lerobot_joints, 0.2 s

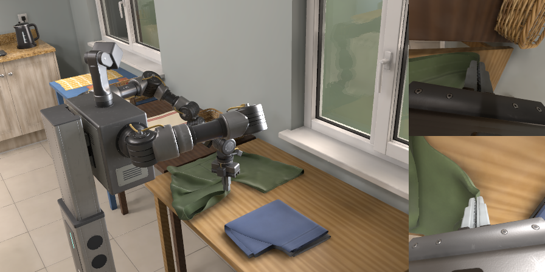R joints 96 19 -117 111 -64 -3 -26, 459 -149 825, 0 0 -100, 42 -91 0, 3. L joints 88 26 -124 87 -32 -36 53, 697 229 807, 67 1 -74, 74 0 67, 3. Torso joints 704. Base. Camera -434 -1486 1836, 47 77 -43, 83 -55 -8
{"right_j1.pos": 95.9, "right_j2.pos": 19.2, "right_j3.pos": -117.2, "right_j4.pos": 110.6, "right_j5.pos": -64.2, "right_j6.pos": -3.2, "right_j7.pos": -25.7, "right_grip.pos": 3, "left_j1.pos": 88.5, "left_j2.pos": 26.4, "left_j3.pos": -123.7, "left_j4.pos": 86.7, "left_j5.pos": -32.2, "left_j6.pos": -35.7, "left_j7.pos": 53.2, "left_grip.pos": 3, "t1.pos": 703.9, "forward.pos": 0.0, "left.pos": 0.0, "turn_left.pos": 0.0}

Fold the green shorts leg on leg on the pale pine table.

{"right_j1.pos": 94.3, "right_j2.pos": 21.4, "right_j3.pos": -118.6, "right_j4.pos": 108.3, "right_j5.pos": -62.9, "right_j6.pos": -4.4, "right_j7.pos": -30.0, "right_grip.pos": 4, "left_j1.pos": 88.4, "left_j2.pos": 26.4, "left_j3.pos": -123.7, "left_j4.pos": 86.7, "left_j5.pos": -32.1, "left_j6.pos": -35.8, "left_j7.pos": 53.2, "left_grip.pos": 0, "t1.pos": 703.9, "forward.pos": 0.1, "left.pos": 0.0, "turn_left.pos": 0.0}
